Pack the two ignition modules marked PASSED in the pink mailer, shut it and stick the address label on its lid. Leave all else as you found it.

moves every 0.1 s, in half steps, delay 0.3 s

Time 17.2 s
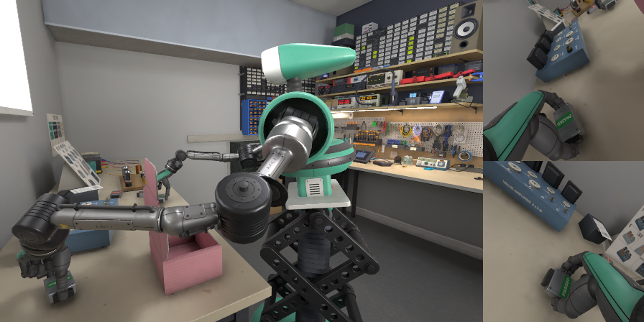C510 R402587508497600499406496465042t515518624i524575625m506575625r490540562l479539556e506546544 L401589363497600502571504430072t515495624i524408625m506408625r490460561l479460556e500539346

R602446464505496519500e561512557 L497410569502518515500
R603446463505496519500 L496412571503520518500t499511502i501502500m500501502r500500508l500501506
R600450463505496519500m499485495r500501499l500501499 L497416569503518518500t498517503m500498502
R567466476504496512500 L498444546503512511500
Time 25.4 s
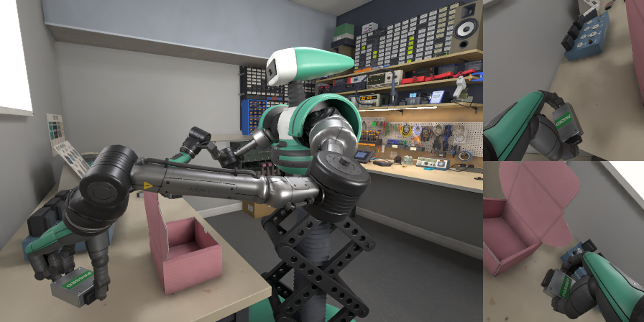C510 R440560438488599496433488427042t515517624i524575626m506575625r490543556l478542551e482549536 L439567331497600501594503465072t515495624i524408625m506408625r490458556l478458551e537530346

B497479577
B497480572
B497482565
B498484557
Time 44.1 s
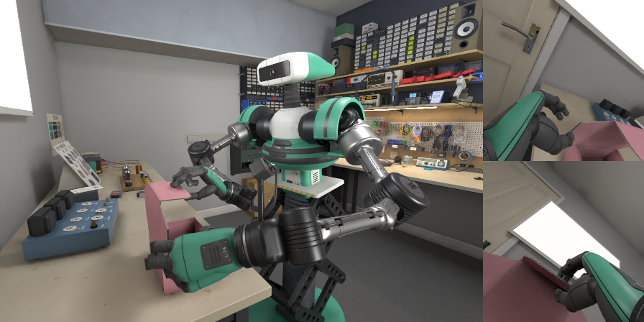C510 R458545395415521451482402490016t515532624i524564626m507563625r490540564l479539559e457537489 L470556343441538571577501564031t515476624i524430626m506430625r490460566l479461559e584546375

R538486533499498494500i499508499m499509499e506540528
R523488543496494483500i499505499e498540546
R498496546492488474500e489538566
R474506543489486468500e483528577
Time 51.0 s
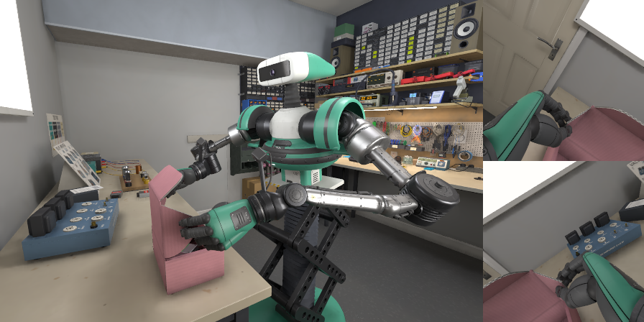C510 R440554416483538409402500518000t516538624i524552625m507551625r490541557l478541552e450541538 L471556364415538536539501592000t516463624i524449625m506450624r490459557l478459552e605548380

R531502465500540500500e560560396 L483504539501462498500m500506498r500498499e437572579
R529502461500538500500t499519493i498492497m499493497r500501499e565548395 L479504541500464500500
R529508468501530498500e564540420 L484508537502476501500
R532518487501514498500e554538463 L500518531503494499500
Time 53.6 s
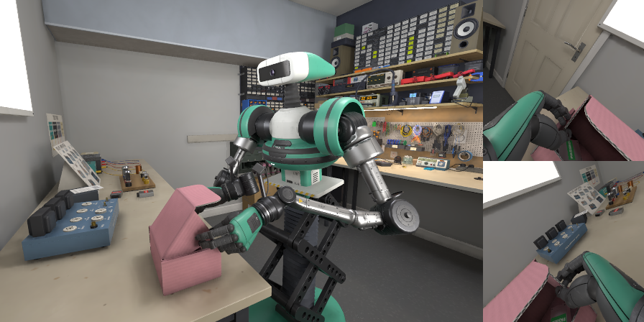C510 R455568415441540430423500564000t516538624i525554626m507552626r490543556l478542551e480572509 L478570377409540510511500599014t512469624i525439626m508442626r490457556l478459551e606570406

L524498510t501504500i499496499m500495500l500500503
L549494516i499496500r500501503l500499503
L571486495498500499500t500502500i500499500r500500501l500500502
L576478465496502495500t500504500i501498501m499496500e579438471
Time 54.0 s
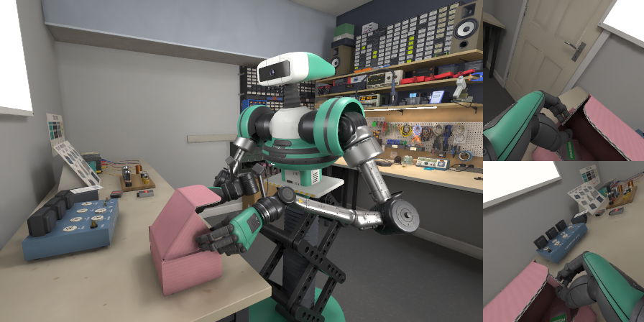C510 R455568414441540430423500564000t516538624i525553626m507552626r490543556l478542551e480572509 L478570377409541510511500599020t514470624i524434625m507437625r490459562l479461556e606570406

L547460451491510488500t500507500i501495501m499493500e555416426
L510446457487518480500m500494500e519406397
L481436470482522475500
L470440479482524472500
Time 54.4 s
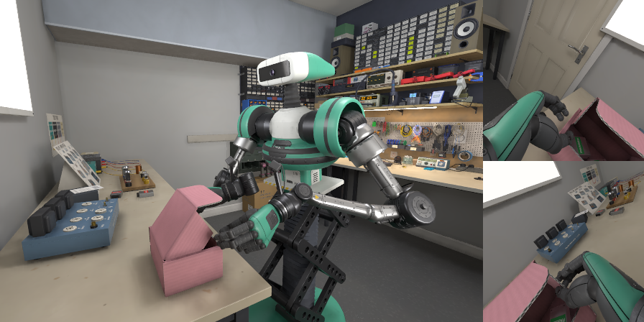C510 R455568414441540430423500564000t515538624i525553626m507551625r490543556l478542551e480572509 L492567374410543510512501599031t515475624i524430625m506431625r490460565l478461559e621559401

L468440483480524471500
Rt501517494m499493496 L468442483480522471500
L469444490481522474500
L467448496481522474500
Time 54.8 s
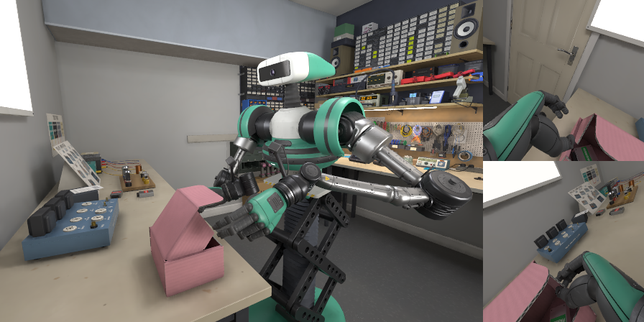C510 R455568414442540430423500564000t515537624i525553626m507551625r490543556l478542551e480572509 L489557369419557517526508596040t515480624i524426626m507426625r490460566l478461559e618546385

L467454503482524472500
L468458511482524472500
L468464518481524474500
L468470525481524474500
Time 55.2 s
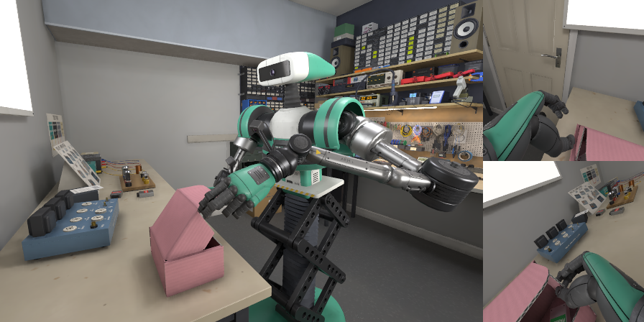C510 R455568414442540430423500564000t515537624i525553626m507551625r490543556l478542551e480572509 L484547367435573519543515589040t515480624i524426626m507426625r490460566l478461559e608537375

L468478532482524472500
L470484540480522471500
L471492548479522473500
L471496555481522474500
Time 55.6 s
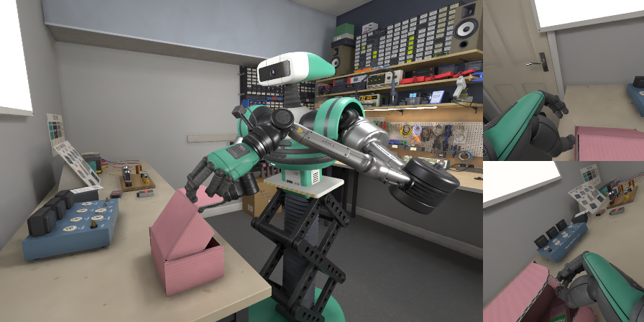C510 R455568414442540430423500564000t515537624i525553626m507551625r490543556l478542551e480572509 L478540370453587518560516579040t515480624i524426626m507426625r490460566l478461559e593537371

L470500559482524472500
L472502560482524472500
L472506560481522474500
Rt502517494i496488495m499493497 L473512559482520475500
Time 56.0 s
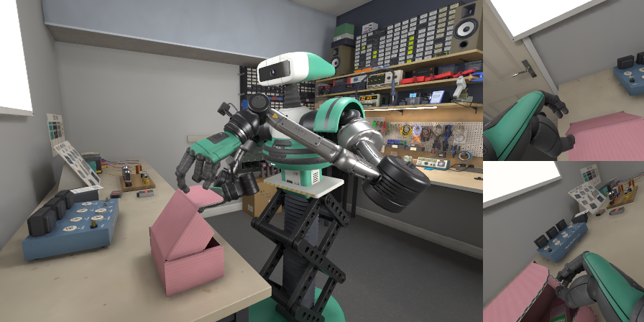C510 R455568414442540430423500564000t515537624i525553626m507551625r490543556l478542551e480572509 L473539379474596511574513566040t515480624i524426626m507426625r490460566l478461559e577535369

L481526542487516483500
L491540523494508491500
L499550506496502500500
L500550500498500503500e522516499
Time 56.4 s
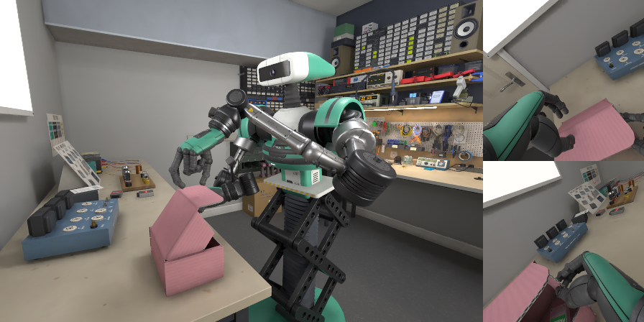C510 R455568414442540430423500564000t516537624i525553626m507551625r490543556l478542551e480572509 L468540391493600501585505552040t515480624i524426626m507426625r490460566l478461559e562532371

L496548495497500505500
L490542494497500508500
L485538491496500507500
L481530488497500505500
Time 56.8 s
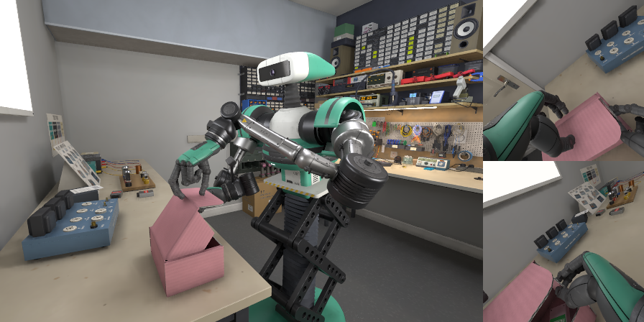C510 R455568414442540430423500564000t516537624i525552626m507551626r490543556l478542551e480572509 L467549394496600497587505549040t515481624i524426626m507426625r490460566l478461559e561535372

L486520492
Lt501498501
hold
L499502497
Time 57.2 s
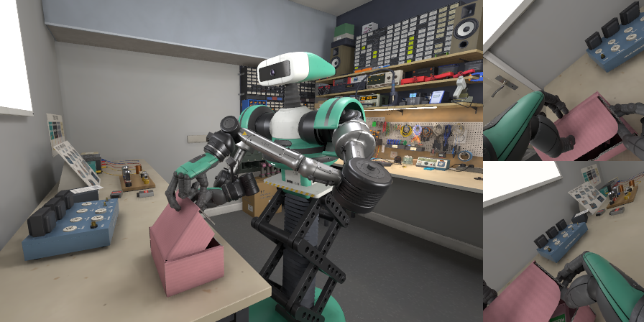C510 R455569414442541430423500564000t516537624i525552626m507551626r490543556l478542551e480572509 L464556392492600495587509548041t515482624i524426626m507426625r490460566l478461559e563537373

Lt501496500
L501504498500498504500
L503506502497496508500t501495499
Rt501509497i497494497m499497498 L503506502
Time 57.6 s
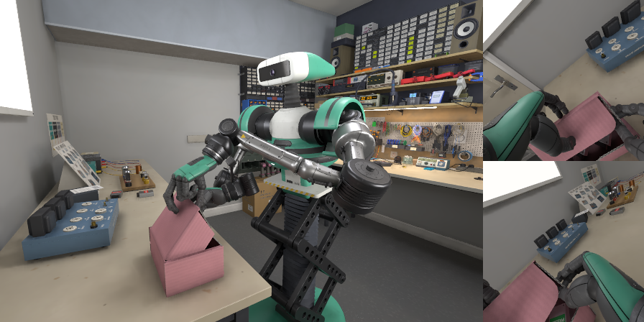C510 R455569414442541430423500564000t516537624i525552626m507551626r490543556l478542551e480572509 L464557392492600495587510548042t515483625i524426626m507426625r490460566l478461559e563538373

Rt500499500i500499500m500499500 L502506501498498503500
Ri500501500m500501500 L500504500
R500500500t500498500i500501500m500502500
Rt500498500i500502500m500502500 Li500501500
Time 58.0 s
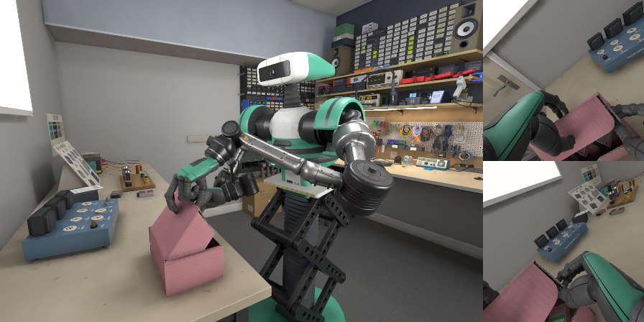C510 R455568414442540430423500564000t516537624i525553626m507551626r490543556l478542551e480572509 L464557392489599494586513549040t515481624i524425626m507426625r490460566l478461559e565539373

Rt500498500i500502500m500503500
Rt500495500i501511500m500509499r500499504l500498503
Rt500495500i499508499r500499503l500499503 Li499501500m499501500
Rt500495500i499504499m500505500r500498506l501498506
